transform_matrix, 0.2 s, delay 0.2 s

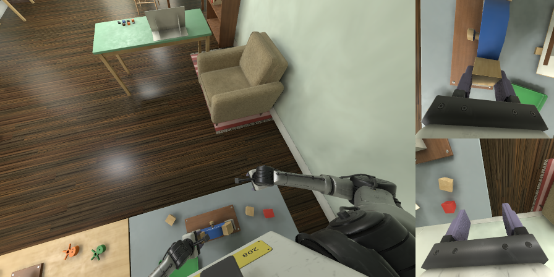R 206 -285 229, 0 0 -100, 99 -13 0, 64. L 64 93 125, -6 -42 -90, -99 14 0, 43. Base. Camera 215 -23 1008, 38 -16 -91, -39 -92 0
right matrix: 0.131 0.991 0.003 0.206 0.991 -0.131 0.000 -0.285 0.000 0.003 -1.000 0.229; gripper: 0.064
left matrix: -0.128 -0.990 -0.057 0.064 -0.894 0.140 -0.425 0.093 0.429 -0.003 -0.903 0.125; gripper: 0.043
base: 0.000 0.000 0.000

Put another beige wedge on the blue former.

right matrix: 0.131 0.991 0.003 0.206 0.991 -0.131 0.000 -0.284 0.000 0.002 -1.000 0.229
left matrix: -0.127 -0.990 -0.057 0.063 -0.895 0.139 -0.425 0.093 0.428 -0.003 -0.904 0.122; gripper: 0.064
